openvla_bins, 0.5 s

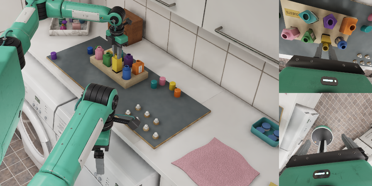R -106 176 1041, -3 78 63, -3 63 -78, 110. L -109 -186 1751, -3 77 63, 68 48 -56, 21. Base. Camera 1101, 3 -78 -63

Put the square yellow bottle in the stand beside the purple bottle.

128 128 128 128 128 128 255 127 144 141 128 128 128 0 128 128 128
